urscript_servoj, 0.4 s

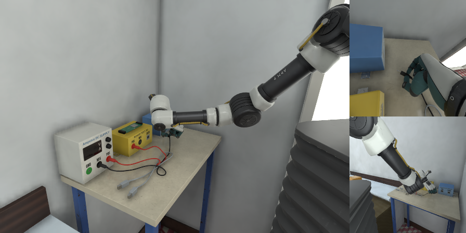R joints 18 33 63 -2 -104 152, 338 -617 30, 16 -32 -93, -95 -31 -5, 0, tips 18 34 107, 19 55 108, 6 43 65, -9 41 58, -21 40 53. Torso joints 378. Camera 545 250 442, -24 -91 -33, -97 24 4
servoj([0.3207, 0.5844, 1.1036, -0.0368, -1.8178, 2.6569])
rq_move(254)
set_thumb([0.018, 0.034, 0.107])
set_index([0.019, 0.055, 0.108])
set_middle([0.006, 0.043, 0.065])
set_ring([-0.009, 0.041, 0.058])
set_little([-0.021, 0.040, 0.053])
set_torso([0.378])

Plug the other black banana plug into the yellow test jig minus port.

servoj([0.1693, 0.5812, 1.4330, 0.0195, -1.7849, 2.5258])
rq_move(255)
set_thumb([0.020, 0.054, 0.094])
set_index([0.023, 0.039, 0.097])
set_middle([0.006, 0.044, 0.063])
set_ring([-0.010, 0.042, 0.057])
set_little([-0.021, 0.042, 0.051])
